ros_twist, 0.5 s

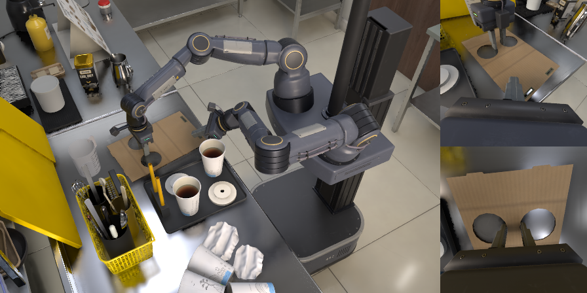R 663 -209 814, 0 0 -100, 17 -99 0, 29. L 474 -154 863, 66 -47 -58, -58 -81 0, 0. Base. Camera 831 863 2009, -27 -60 -75, -90 43 -2

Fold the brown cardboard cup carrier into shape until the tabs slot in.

right_twist: {linear: {x: -0.002, y: 0.007, z: -0.002}, angular: {x: 0.00, y: 0.00, z: 0.15}}
right_gripper: {position: 0.027}
left_twist: {linear: {x: 0.004, y: 0.002, z: -0.028}, angular: {x: 0.01, y: 0.01, z: 0.00}}
left_gripper: {position: 0.000}
cmd_vel: {linear: {x: 0.000, y: 0.000}, angular: {z: 0.000}}
